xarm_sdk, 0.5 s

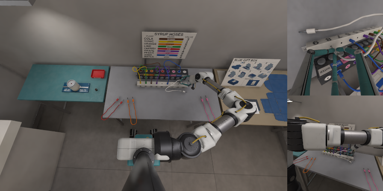R 604 -370 94, 28 45 -85, 54 66 52, 8, tips 0 -7 198, 10 5 199, -12 5 199. Base. Head 0 68. Camera 33 -12 1169, 37 1 -93, 0 -100 -1
arm.set_servo_cartesian([604.2, -369.9, 94.1, 148.4, -3.3, 142.8])
arm.set_gripper_position(40)
arm.move_thumb(0.0, -7.2, 198.2)
arm.move_index(9.5, 4.9, 199.4)
arm.move_middle(-12.3, 5.5, 198.9)
base.move(0.0, 0.0, 0.0)
head.move(0.1, 68.0)

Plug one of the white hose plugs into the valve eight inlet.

arm.set_servo_cartesian([603.7, -369.3, 87.7, 148.4, -3.6, 142.8])
arm.set_gripper_position(24)
arm.move_thumb(0.0, -2.6, 196.8)
arm.move_index(-14.4, -0.2, 189.4)
arm.move_middle(9.7, 0.5, 190.9)
base.move(0.1, 0.0, 0.0)
